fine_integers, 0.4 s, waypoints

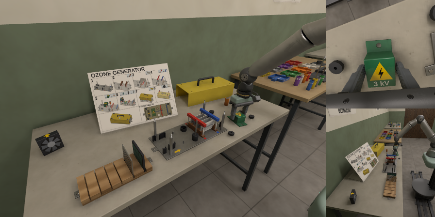R 548 -22 32, 0 0 -100, 25 97 0, 58. Base. Camera 136 697 511, 74 -45 -51, -53 -85 -1
54836,-2249,3151,-3915,-31148,26,5840,0,0,0

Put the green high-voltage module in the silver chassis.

54832,-2249,4050,-3917,-31149,21,3936,0,24,1
